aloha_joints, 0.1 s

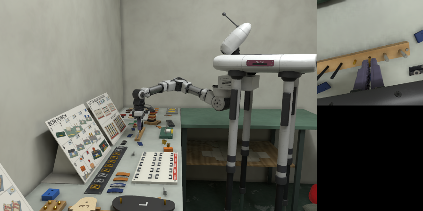R joints 14 105 -96 95 -75 83 51, 688 294 61, 0 0 -100, -47 88 0, 5. Torso joints 549. Base. Camera -299 1601 516, 53 -83 -18, -84 -54 -1
[0.248, 1.840, -1.679, 1.658, -1.311, 1.442, 0.894, 0.04, 0.549, 0.000, 0.000, 0.000]

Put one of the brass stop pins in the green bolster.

[0.326, 1.898, -1.612, 1.746, -1.255, 1.476, 0.913, 0.00, 0.549, 0.000, 0.000, 0.000]
